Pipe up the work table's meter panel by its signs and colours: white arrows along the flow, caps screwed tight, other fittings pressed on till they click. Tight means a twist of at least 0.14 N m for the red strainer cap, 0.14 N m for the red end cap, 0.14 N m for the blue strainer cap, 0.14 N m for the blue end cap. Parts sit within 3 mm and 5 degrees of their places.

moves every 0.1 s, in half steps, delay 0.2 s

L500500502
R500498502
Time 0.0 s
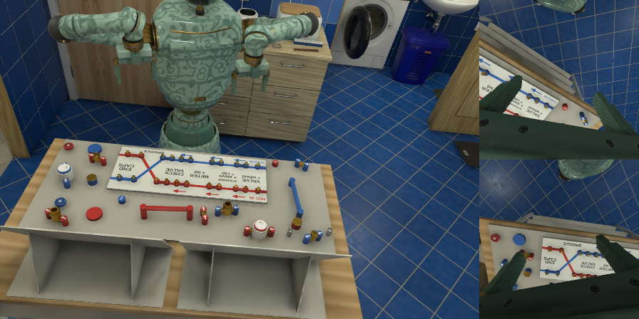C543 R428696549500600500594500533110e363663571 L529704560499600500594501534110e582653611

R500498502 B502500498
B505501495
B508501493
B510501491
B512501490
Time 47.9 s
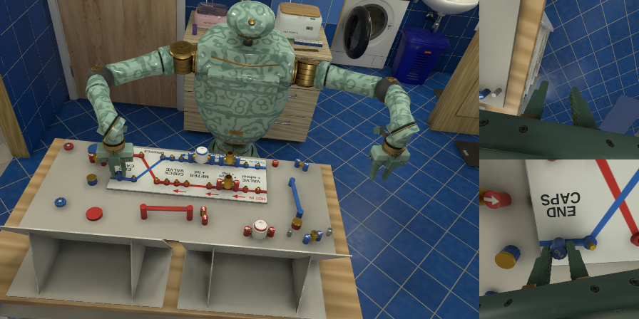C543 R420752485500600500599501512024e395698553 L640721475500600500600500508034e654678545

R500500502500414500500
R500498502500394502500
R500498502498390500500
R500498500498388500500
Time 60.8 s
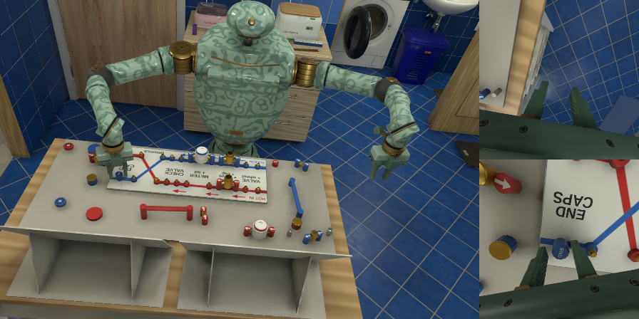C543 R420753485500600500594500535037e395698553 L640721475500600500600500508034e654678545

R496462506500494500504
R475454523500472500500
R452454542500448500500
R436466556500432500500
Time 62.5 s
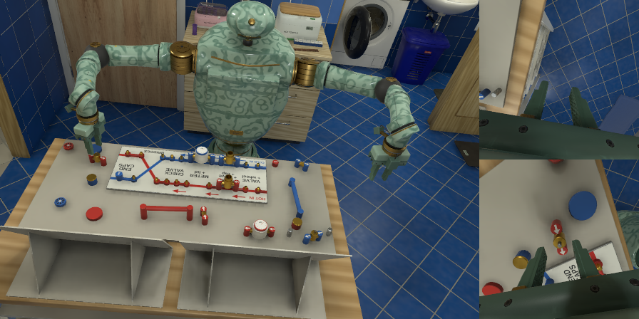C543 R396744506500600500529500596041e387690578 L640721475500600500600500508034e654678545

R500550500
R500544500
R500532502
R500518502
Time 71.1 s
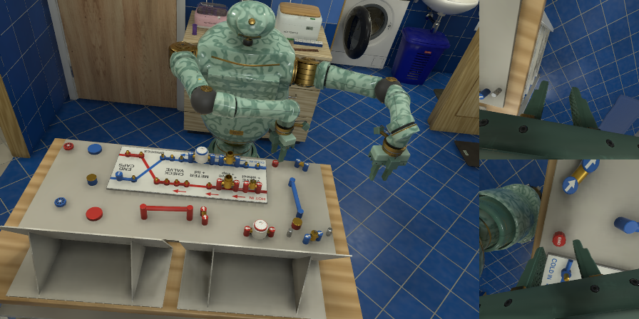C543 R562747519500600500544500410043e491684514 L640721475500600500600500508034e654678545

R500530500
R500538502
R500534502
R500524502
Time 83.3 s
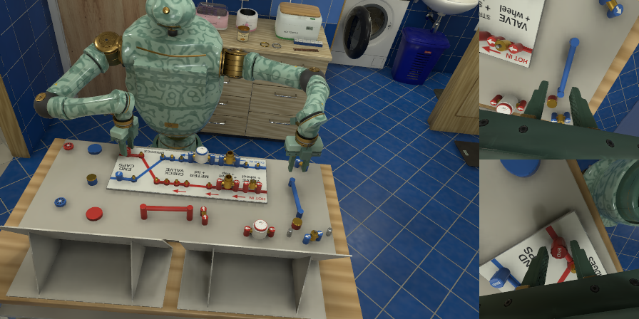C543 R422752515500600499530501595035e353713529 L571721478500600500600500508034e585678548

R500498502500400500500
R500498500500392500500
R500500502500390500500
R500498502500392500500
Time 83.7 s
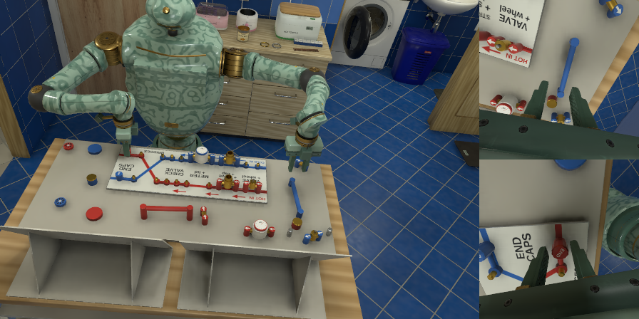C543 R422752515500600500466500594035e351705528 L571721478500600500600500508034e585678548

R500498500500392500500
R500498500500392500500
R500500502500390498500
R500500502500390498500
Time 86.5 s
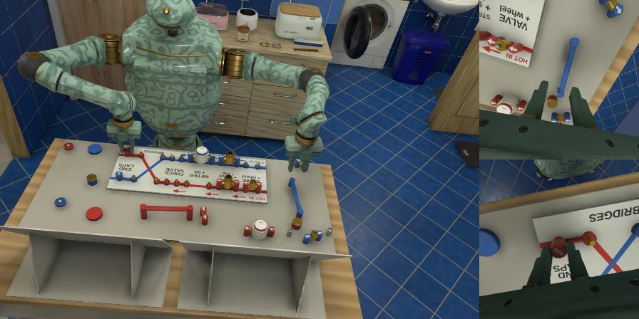C543 R422751515500600500599500486024e353676525 L571721478500600500600500508034e585678548

R502500502500610500500
R502500502502612500500
R502500500502612500500
R504500500500612500500
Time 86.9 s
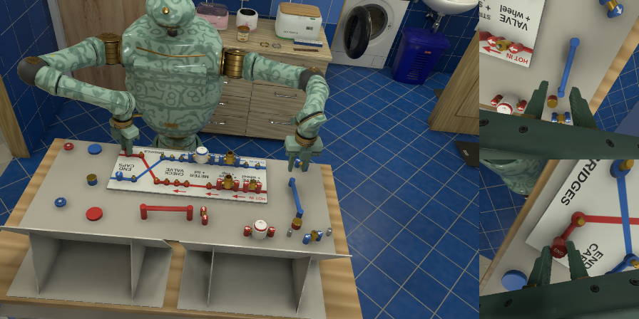C543 R421752515500600500559500419024e352682526 L571721478500600500600500508034e585678548

R504500500500612500500
R504500500500610500500
R504500498500610500500
R504500498500612500500
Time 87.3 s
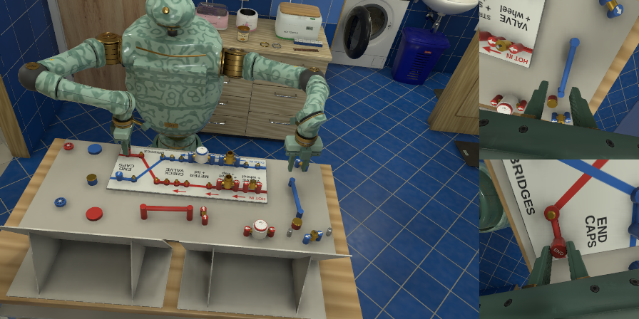C543 R421752516500600500479500402024e351687526 L571721478500600500600500508034e585678548

R504500498500612498500
R504500496500612498500
R504500496500610500500
R504500496500612500500
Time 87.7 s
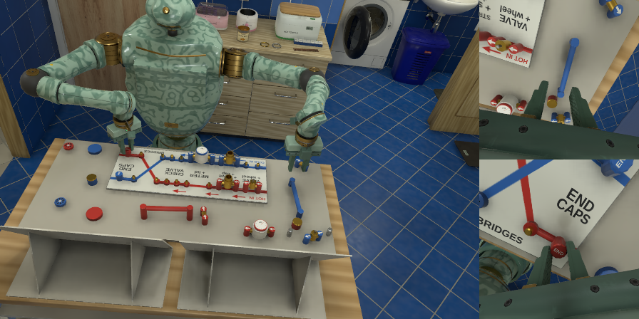C543 R421752516500600500414500449024e351693526 L571721478500600500600500508034e585678548

R502500494498612498500
R502500494498612500500
R502500494498612500500
R502500494498612500500
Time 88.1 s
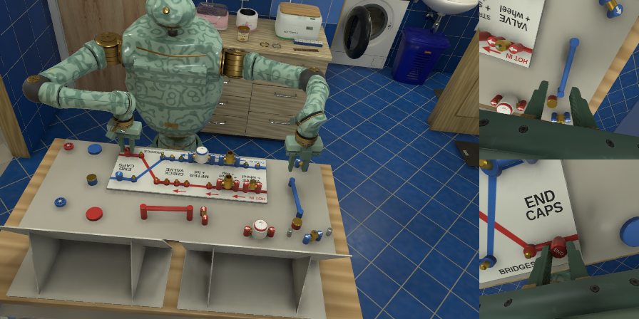C543 R422752516500600501404500528024e351700527 L571721478500600500600500508034e585678548

R500500494500612500500
R500500494500612500500
R500500496500612500500
R498500496500612500500e506522504
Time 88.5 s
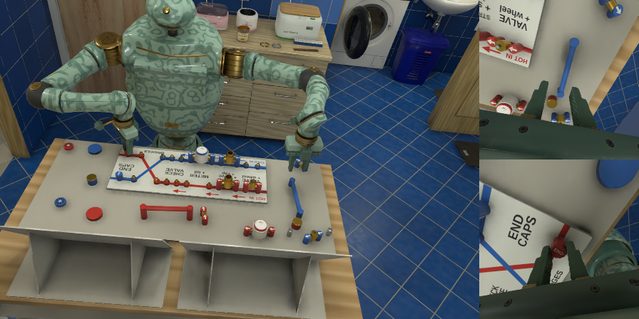C543 R422752516500600501456500590024e352707528 L571721478500600500600500508034e585678548

R498500496500610502500
R498500496500594502500
R498500498500572500500
R498500498500540500500
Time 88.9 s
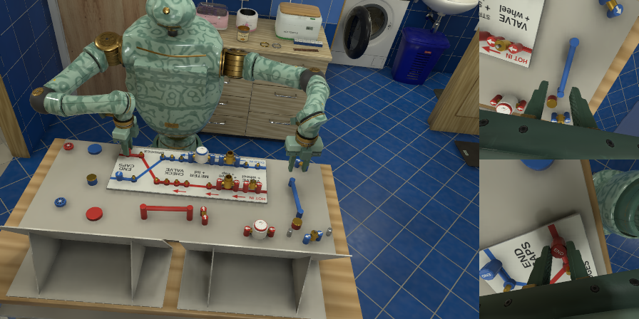C543 R422752515500600500534500594024e353712529 L571721478500600500600500508034e585678548

R498500498500514500500
hold
hold
R500500500
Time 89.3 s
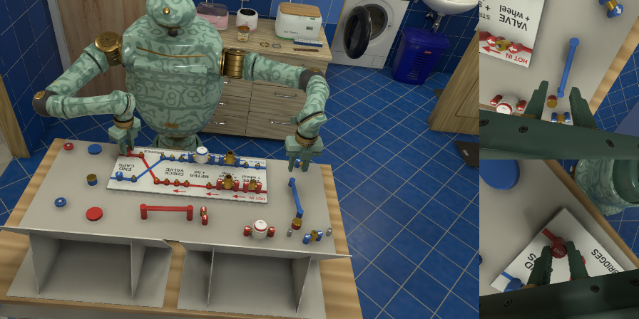C543 R422752515500600500556500583024e353714529 L571721478500600500600500508034e585678548

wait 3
R498500500500502500511
R498500498500500500500
R498500500500474500500
R500498500500440500500
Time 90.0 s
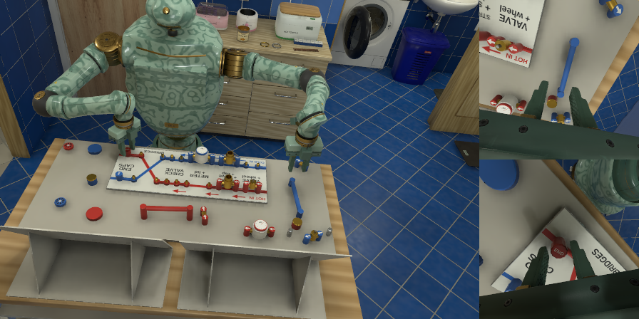C543 R422752515500600500557500582035e353714529 L571721478500600500600500508034e585678548

R500498502500412500500
R500498502500396500500
R500500500500390498500
R500500500500390498500
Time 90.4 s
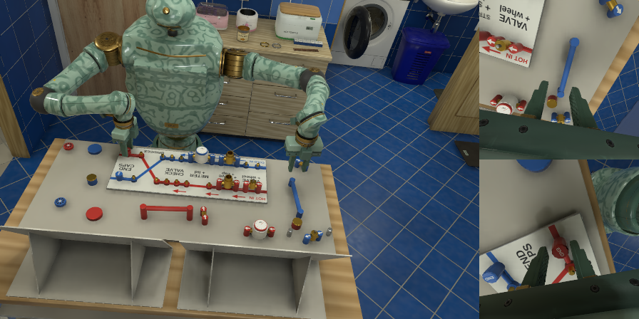C543 R422752515500600500500500600035e352708528 L571721478500600500600500508034e585678548

R500498502498390500500
R500498502498388500500
R500498502500388500500
R498498500500390500500
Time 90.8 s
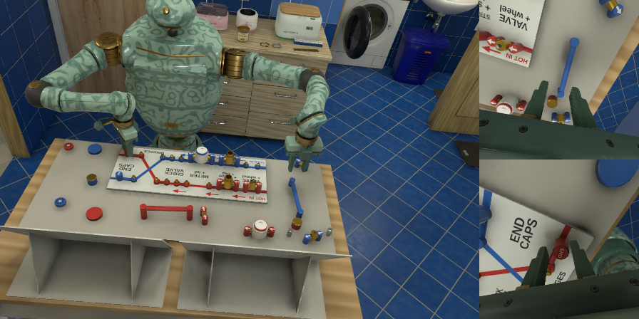C543 R422752515500600500426500567035e351701527 L571721478500600500600500508034e585678548

R498498500500390498500
R500498502500388498500
R500498502500390500500
R500500500498390500500
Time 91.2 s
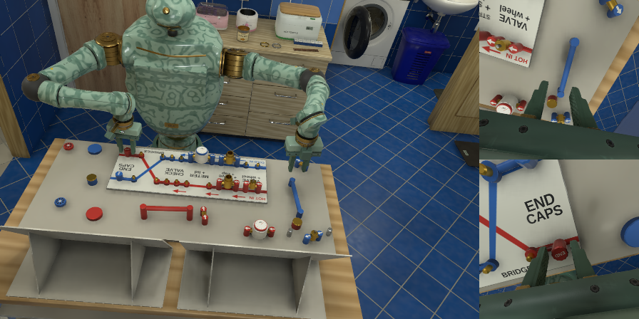C543 R422752515500600500401500490035e351694526 L571721478500600500600500508034e585678548

R500500500498390500500
R500498502500390500500
R500498502500388500500
R500498500500388500500
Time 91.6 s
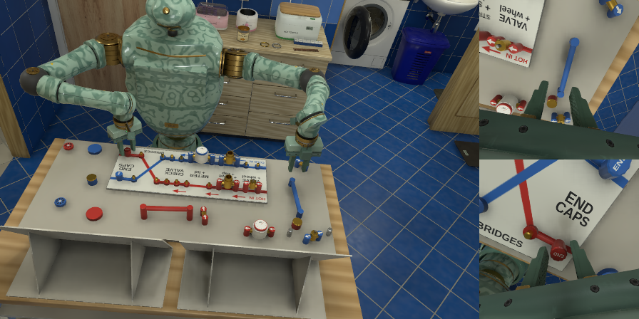C543 R422752515500600500440500420035e351688526 L571721478500600500600500508034e585678548

R498498502500390500500
R498498502500390500500
R500500502500388498500
R500500500500390498500
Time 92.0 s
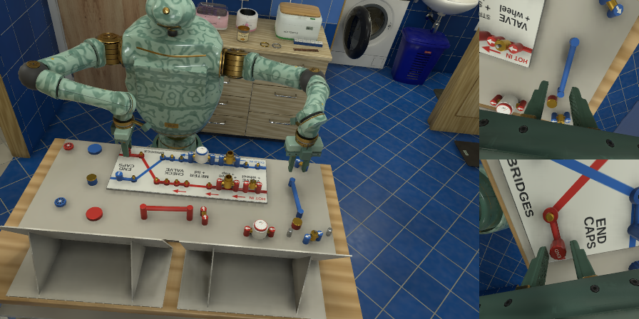C543 R422752515500600500519500402035e352682525 L571721478500600500600500508034e585678548

R500498500500390500500
R500498500500390500500
R500498502500390500500
R500498502500394500500
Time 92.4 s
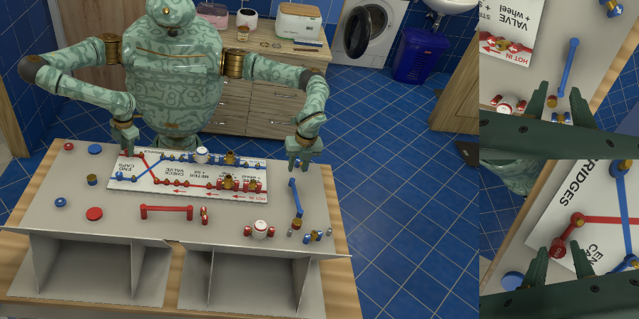C543 R422752515500600500585500448035e353677525 L571721478500600500600500508034e585678548

R500500500500426500500
R498500500500464500477
hold
R500498502500506500500
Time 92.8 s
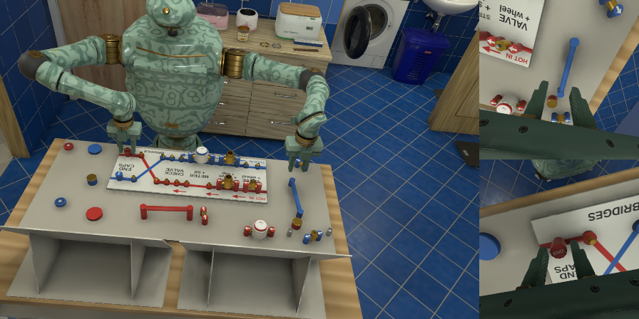C543 R422752515500600500600500501027e354674525 L571721478500600500600500508034e585678548

R500498502500534500500
R500498502500562500500
R500498502500584500500
R500498502500600500500
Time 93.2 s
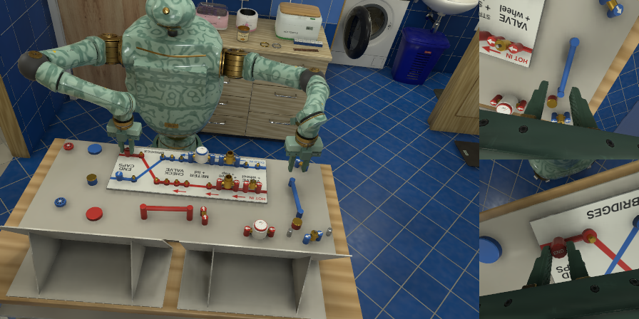C543 R422752515500600500598500478024e354675525 L571721478500600500600500508034e585678548

R500498502500606500500
R502498500500608500500
R502498500502608500500
R502498500502608500500
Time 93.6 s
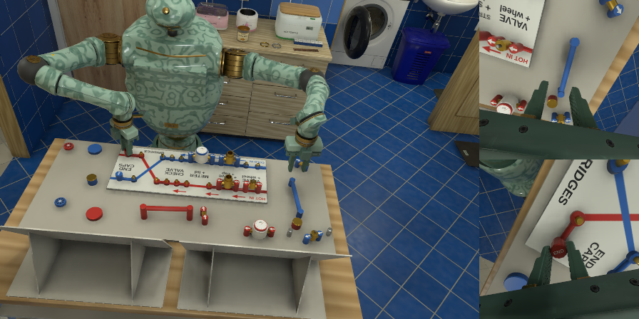C543 R421752515500600500554500416024e352680526 L571721478500600500600500508034e585678548

R502498500500608500500
R502498498500608500500
R504498498500608500500
R504498498500608500500
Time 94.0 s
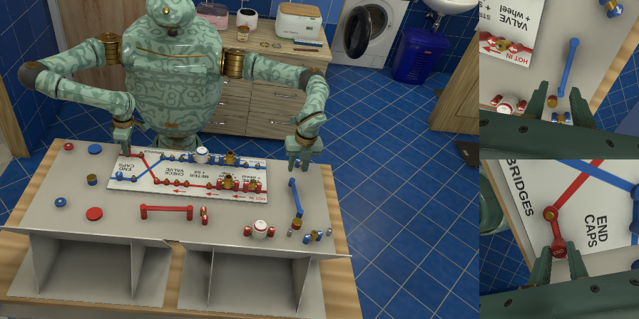C543 R421752516500600500477500403024e351685526 L571721478500600500600500508034e585678548

R504498496500606500500
R502498496500608500500
R502498496500608500500
R502498494498608500500
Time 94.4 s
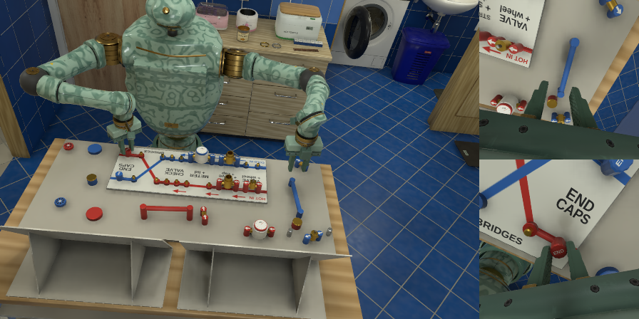C543 R421752516500600501414500450024e351691526 L571721478500600500600500508034e585678548

R502498494498608500500
R500498494498608500500
R500500494498608500500
R500500494498610500500
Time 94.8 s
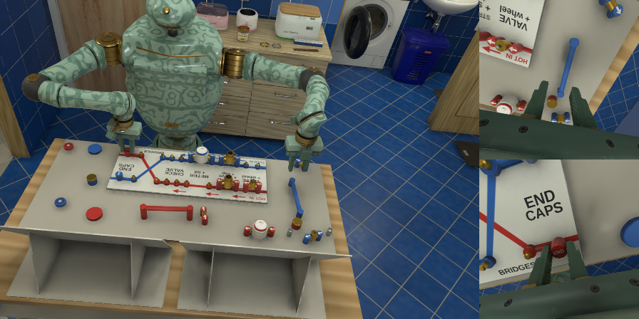C543 R422752516500600501404500528024e351698527 L571721478500600500600500508034e585678548

R498500494500608500500
R498500494500608502500
R498500494500610502500
R498500494500606502500
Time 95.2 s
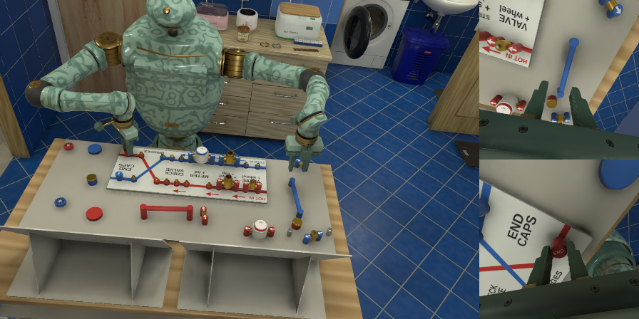C543 R422752516501600500454500589024e351705528 L571721478500600500600500508034e585678548

R496500496500588502500
R496498496500568500500
R498498496500552500500
R498498496500538500500
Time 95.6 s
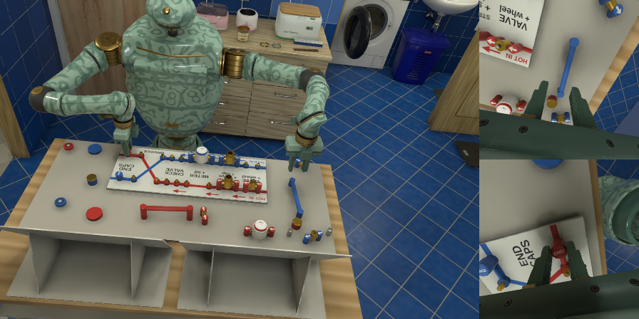C543 R422752516500600500518500598024e352710529 L571721478500600500600500508034e585678548

R498498496498522500500
hold
hold
R500500496500502500513
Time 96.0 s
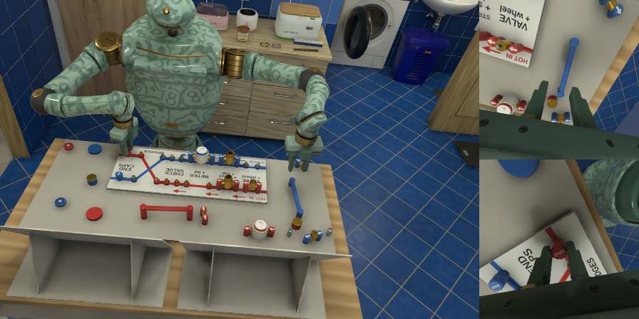C543 R422752516500600500534500594024e352712529 L571721478500600500600500508034e585678548

hold
hold
R500496500
R500482502
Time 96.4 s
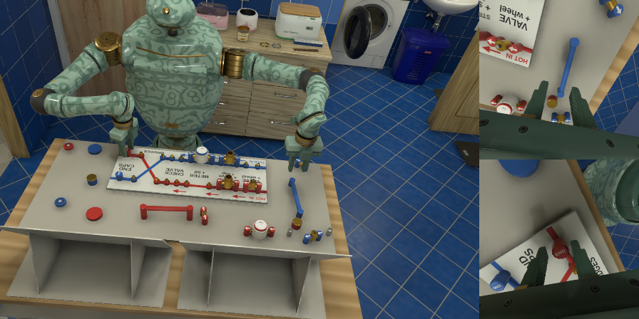C543 R422753515500600500535499594037e352712529 L571721477500600500600500508034e585678548

R494468504500500502532
R468462507500496502500
R440462512498490500500
R415476517500486500500
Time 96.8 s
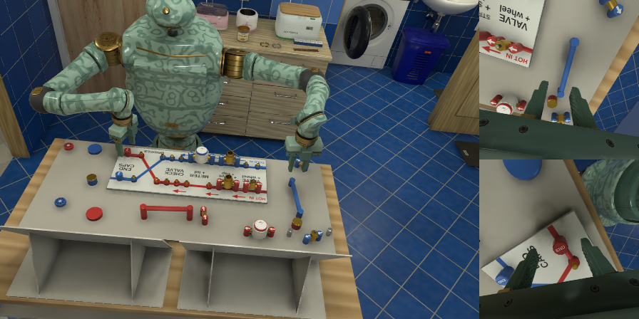C543 R419747515500600500534500594069e350708529 L571721478500600500600500508034e585678548

R399492520500486500500
R401504520500486500500
R413510519500488500500
R438516514500490502500
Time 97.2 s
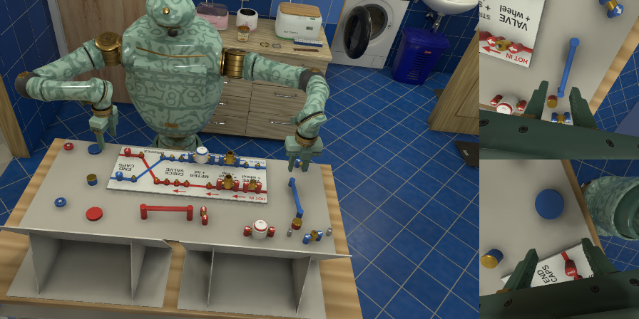C543 R399744519501600500524500597069e333703546 L571721478500600500600500508034e585678548

R462518507500494502500
R484512503
hold
hold
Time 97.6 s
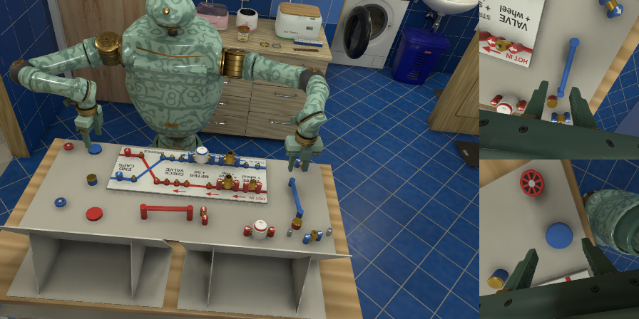C543 R390748521500600500519500598069e327702556 L571721478500600500600500508034e585678548

R500498500
R500500500
R500510502
R500522502
R498534502
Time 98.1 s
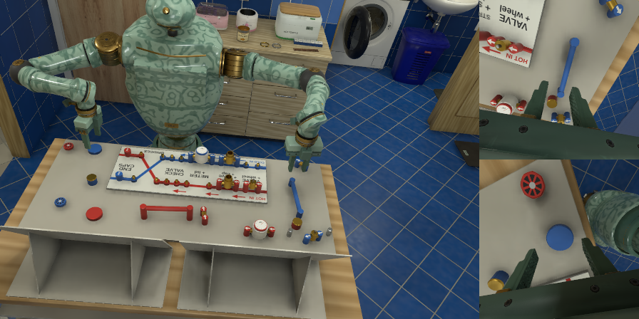C543 R390748521500600500519500598069e327702556 L571721478500600500600500508034e585678548

R500540502
R500536500
R500526500
R500516502
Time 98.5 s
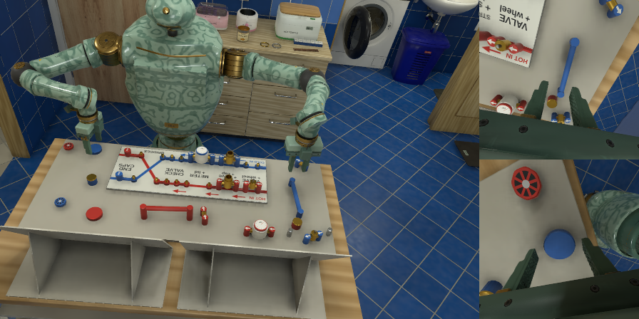C543 R389756521500600500519500598069e327705557 L571721478500600500600500508034e585678548

R500506500
R500502500
hold
hold
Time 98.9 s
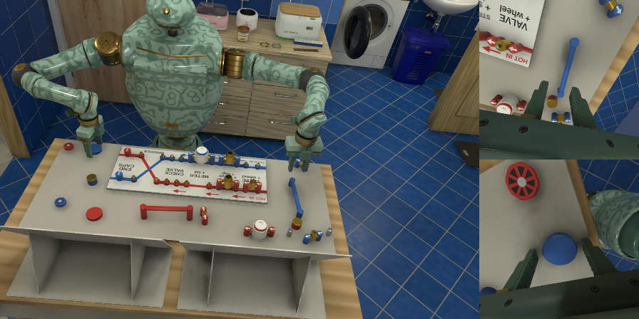C543 R389759521500600500519500598069e327706557 L571721478500600500600500508034e585678548

R500498502500500500470
hold
hold
hold
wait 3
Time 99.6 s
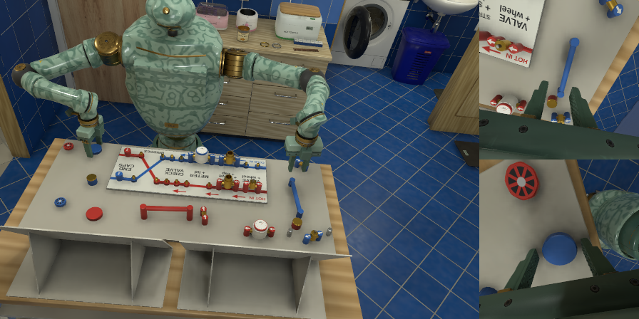C543 R390759521500600500519500598050e327706557 L571721478500600500600500508034e585678548

hold
R504482500
R512464500500498500500
R540452497500494500500
R572450495500490500500
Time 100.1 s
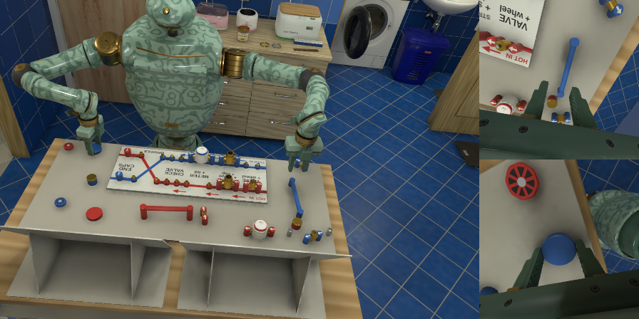C543 R390756521500600500519500598050e328705556 L571721478500600500600500508034e585678548

R598460492500488500500
R610470492500486500500
R614476492500486498500
R616480492500486498500
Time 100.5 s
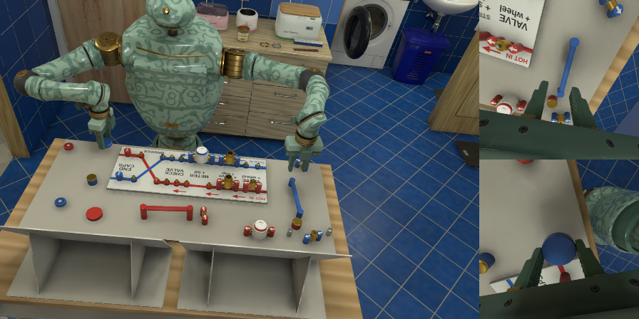C543 R407747520499600500512500599050e342706536 L571721478500600500600500508034e585678548

R616480492500486498500
R616480492500484498500
R618480492500484498500
R616480492500486498500
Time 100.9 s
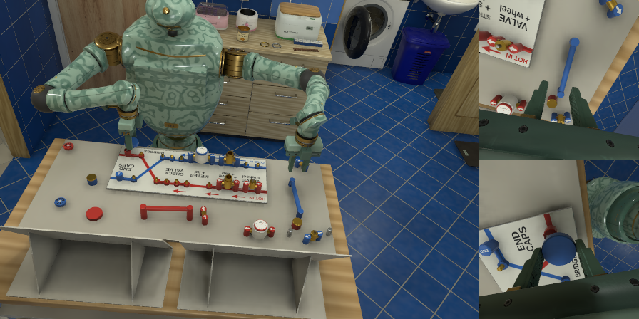C543 R432742518499600500501500600050e366704519 L571721478500600500600500508034e585678548

R616480492500486498500
R616480492500486498500
R616482492500486498500e610464490
R616482490500484498500e606460498
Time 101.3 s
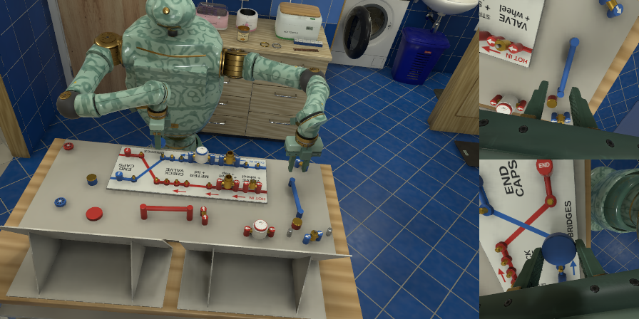C543 R457738516499600501490499599050e391699513 L571721478500600500600500508034e585678548

R612484490498486496500
R602490490498488496500
R574502493500490498500
R546512496500494498500
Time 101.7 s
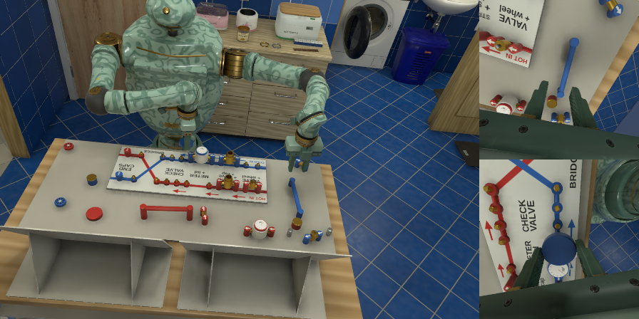C543 R482735514499600500480500598050e414692514 L571721478500600500600500508034e585678548

R520510495
hold
hold
hold
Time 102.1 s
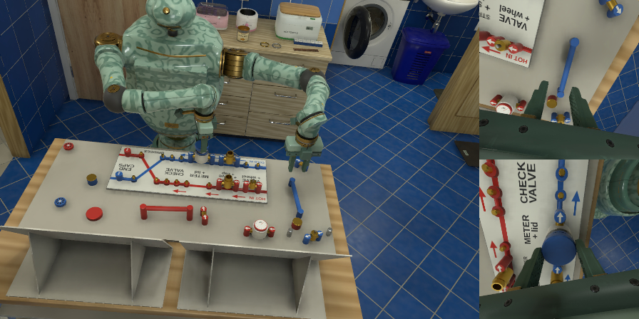C543 R491737513500600500476500597050e420692515 L571721478500600500600500508034e585678548

R500506502
R500512504
R500516502
R500516502
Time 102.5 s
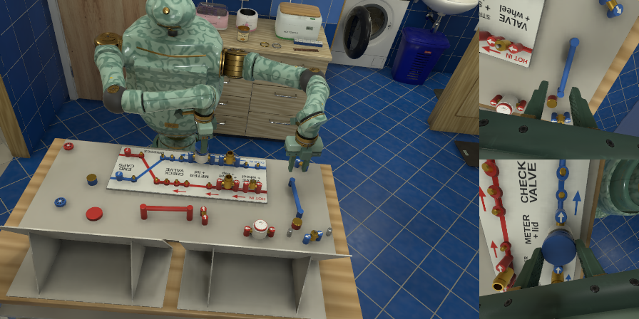C543 R491738513500600500476500597050e419694515 L571721478500600500600500508034e585678548

R500518502
R500520502
R500522500
R500522500
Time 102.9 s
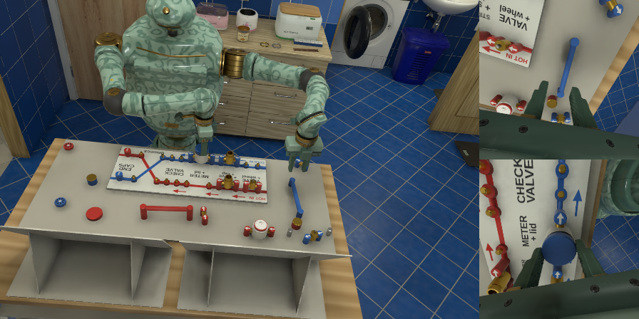C543 R491742513500600500476500597050e419696516 L571721478500600500600500508034e585678548

R500522500
hold
hold
hold
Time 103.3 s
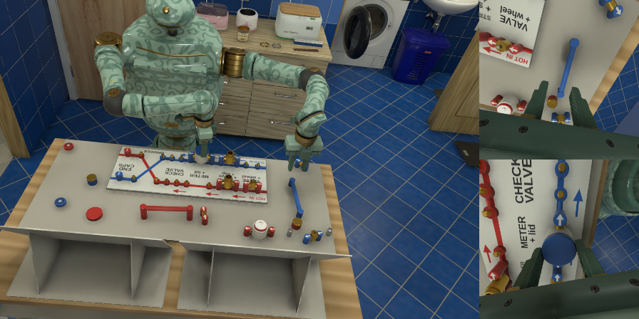C543 R491743513500600500476500597050e419697516 L571721478500600500600500508034e585678548

R500510500
R500502500
R500498500
hold
R500496500
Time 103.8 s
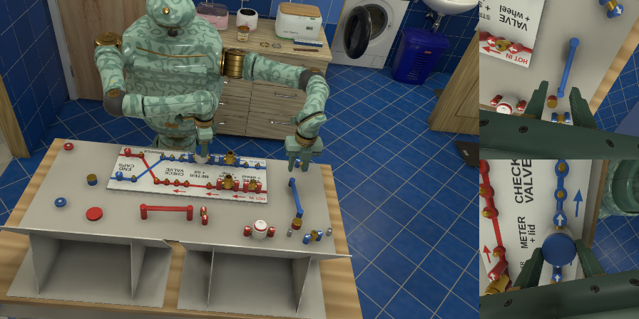C543 R491743513500600500476500597050e419697516 L571721478500600500600500508034e585678548

hold
hold
R500498500500498500513 L504514502
L506532502
L512554500
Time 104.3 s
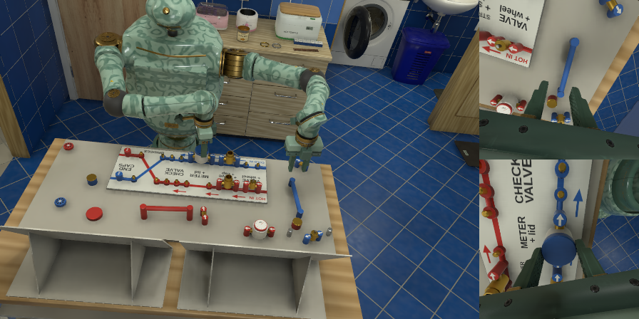C543 R491743513500600500476500597061e419696516 L571722478500600500600500508034e585678548

R500494500 L516574497
R498480500 L518582499
R490466500500500500491 L516580499
R460458501500498500500 L512562500
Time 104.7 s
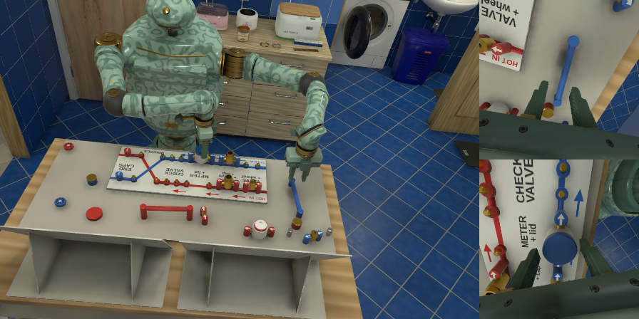C543 R491741513500600500475500597063e419695515 L574737477500600501600500508034e586684549

R426456499500494500500 L508540502
R400466496500492500500 L502516502
R388478496500492500500 L500504502
R384484496500492502500
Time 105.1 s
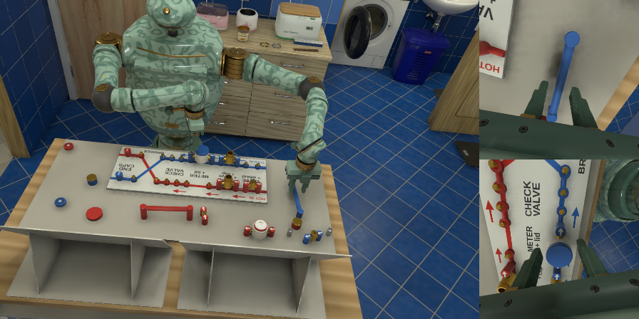C543 R477732512501600499472501596054e406690512 L576747477500600500600500508034e586687549

R382486496500492502500e388498504 L500498500500498500500
R382486496502492502500
R382488496502490502500
R382486496500490502500
